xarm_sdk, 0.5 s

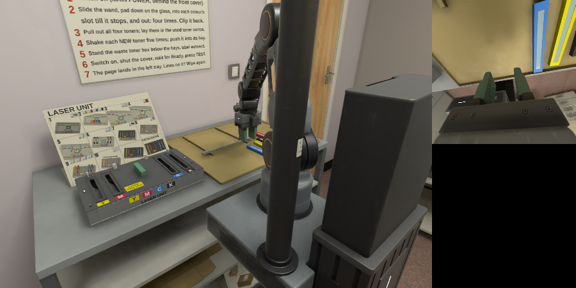R 378 -148 113, 0 1 -100, -5 -100 -1, 38. Base. Camera -308 491 495, 75 -52 -40, -59 -81 -4
arm.set_servo_cartesian([378.2, -148.1, 113.3, -179.5, 0.0, -3.1])
arm.set_gripper_position(342)
base.move(0.0, 0.0, 0.0)

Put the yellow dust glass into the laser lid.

arm.set_servo_cartesian([360.4, -266.1, 105.0, -179.9, -0.1, -4.2])
